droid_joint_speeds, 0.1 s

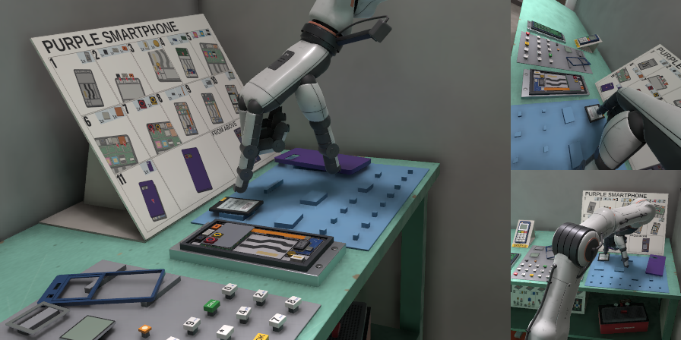R joints 24 25 77 12 81 -104, 675 -138 814, -3 -3 -100, 69 72 -4, 90, tips 22 -12 176, 22 138 179, 9 62 105, -14 57 93, -30 56 84. Torso joints 238. Base. Camera 281 654 1098, 47 -83 -30, -88 -47 -5

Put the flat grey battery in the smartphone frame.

[-0.08, -0.22, 0.32, 0.14, -0.59, 0.72, 0.45, 0.004, 0.033, -0.003, 0.004, -0.036, -0.003, 0.000, 0.000, 0.000, 0.000, 0.000, 0.000, 0.000, 0.000, 0.000, 0.000, 0.000, 0.000, 0.00]
